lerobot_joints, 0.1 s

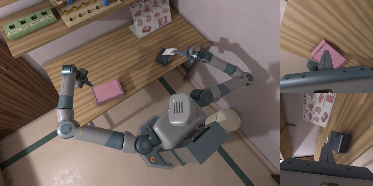R joints 123 111 -112 140 -107 40 -73, 491 -428 163, 86 31 -41, -38 -14 -91, 0. L joints 102 46 -87 84 -72 97 -102, 649 287 162, -5 -20 -98, 59 -79 14, 0. Torso joints 532. Base. Camera 41 302 1205, 30 -24 -92, -61 -79 1
{"right_j1.pos": 122.6, "right_j2.pos": 111.0, "right_j3.pos": -112.2, "right_j4.pos": 140.3, "right_j5.pos": -107.2, "right_j6.pos": 39.6, "right_j7.pos": -72.7, "right_grip.pos": 0, "left_j1.pos": 102.4, "left_j2.pos": 45.7, "left_j3.pos": -86.9, "left_j4.pos": 84.1, "left_j5.pos": -71.7, "left_j6.pos": 97.0, "left_j7.pos": -102.4, "left_grip.pos": 0, "t1.pos": 532.2, "forward.pos": 0.0, "left.pos": 0.0, "turn_left.pos": 0.0}

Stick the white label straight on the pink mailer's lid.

{"right_j1.pos": 122.7, "right_j2.pos": 109.4, "right_j3.pos": -111.2, "right_j4.pos": 140.3, "right_j5.pos": -106.8, "right_j6.pos": 42.0, "right_j7.pos": -71.1, "right_grip.pos": 0, "left_j1.pos": 102.4, "left_j2.pos": 45.7, "left_j3.pos": -86.9, "left_j4.pos": 84.1, "left_j5.pos": -71.7, "left_j6.pos": 97.0, "left_j7.pos": -102.4, "left_grip.pos": 0, "t1.pos": 532.3, "forward.pos": 0.1, "left.pos": -0.1, "turn_left.pos": 0.0}
